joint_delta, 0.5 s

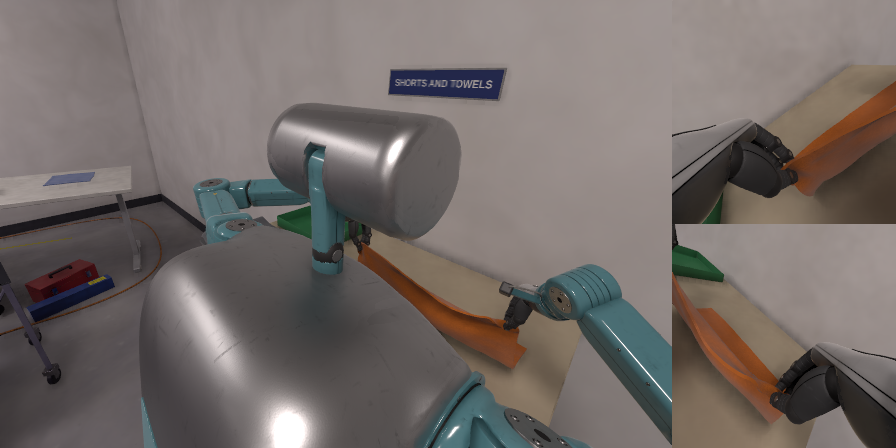R joints 70 44 -51 122 58 -80 50, 496 -114 980, -3 21 -98, 94 34 4, 0, tips 18 42 122, 19 59 125, 3 56 124. L joints 95 83 -79 128 71 -60 53, 474 309 991, 4 -21 -98, -100 0 -4, 0, tips 16 -42 123, 25 -54 125, 5 -51 124. Torso joints 254. Base. Camera -110 -242 1438, 60 68 -42, 76 -65 2

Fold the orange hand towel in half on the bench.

R455523488554472505530500t500520490i501481492m501493496 L464541481552463529528500t502475488i495518491m500507496 B500500500
